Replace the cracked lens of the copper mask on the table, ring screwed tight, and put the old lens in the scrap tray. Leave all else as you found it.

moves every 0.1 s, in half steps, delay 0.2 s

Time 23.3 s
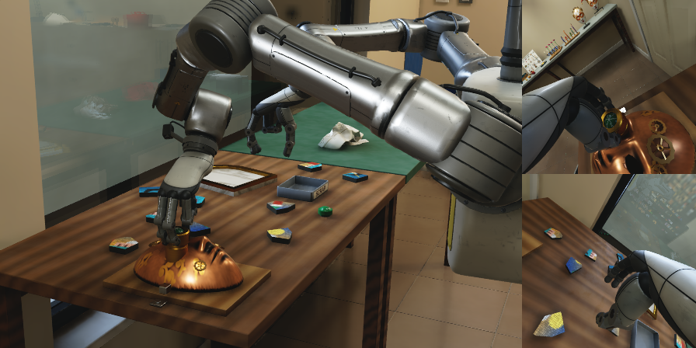C516 R506601640500600500410500543058t513514634i526588635m506587636r489543572e605540672 L464620559500600500523500597040t514477634i526421635m506423635r489456566e492525514

L497498494501388501500t504462486r500499497
L497500491501390501500t504461486r500499497
L497500491500388500500t504461486r500499498e470534451
L497498491500388500500t503461486
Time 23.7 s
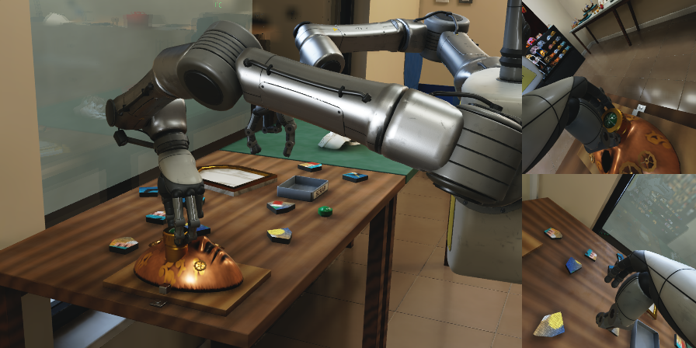C516 R506601641500600500410500543058t513514634i526588635m506587636r489543572e606540672 L464620560500600500444500583040t514477634i526421635m506423635r489454562e487538513

L499498490500388500500t503461486
L499498490501388499500t503461486
L500498492503388500500t503461486e476478396
L502498490503388500500t503461486
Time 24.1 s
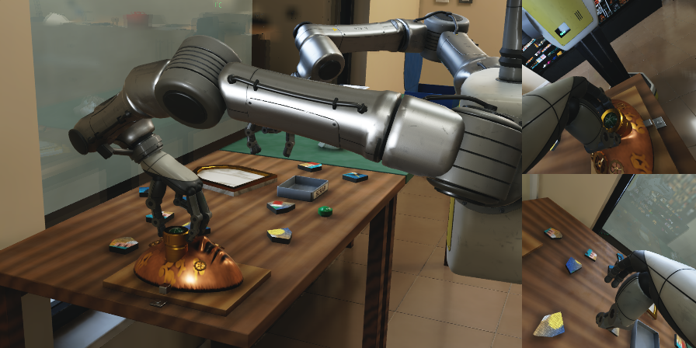C516 R506601641500600500410500543058t513514634i526588635m506587636r489543572e606540672 L464620560499600499401499515040t514478634i526421635m506423635r489453560e480541499

L503498492503386500500t503461486
L503498492501388499500t503461486e504456408
L504498493501388499500t503461486
L504498493501388501500t503461486
